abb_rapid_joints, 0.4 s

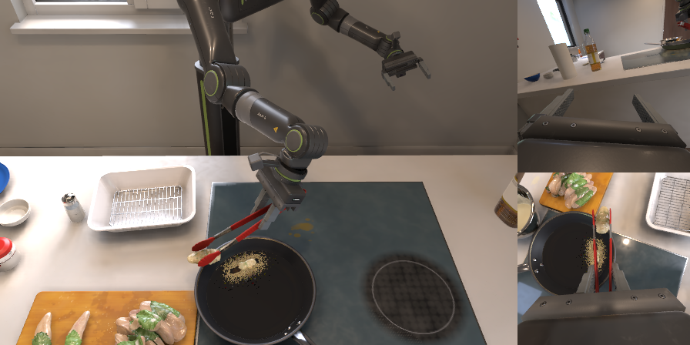R joints 51 29 44 -5 -103 -84, 629 -508 137, -15 -44 -88, -94 33 0, 30. L joints -2 28 83 -58 40 -116, 543 305 77, 81 -59 -7, -58 -76 -30, 110. Torso joints 875. Camera 1017 -910 844, -49 50 -71, 71 70 0
T_ROB_R: MoveAbsJ [51.2,28.6,44.4,-4.9,-102.6,-84.3], vmax, fine, tool0;
T_ROB_R: g_MoveTo 29.8;
T_ROB_L: MoveAbsJ [-2.0,27.9,83.1,-58.2,39.7,-115.5], vmax, fine, tool0;
T_ROB_L: g_MoveTo 110.0;
Set_torso [874.8];

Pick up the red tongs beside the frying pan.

T_ROB_R: MoveAbsJ [48.4,34.8,44.1,0.0,-110.0,-68.7], vmax, fine, tool0;
T_ROB_R: g_MoveTo 25.5;
T_ROB_L: MoveAbsJ [-2.0,27.9,83.0,-58.2,39.7,-115.5], vmax, fine, tool0;
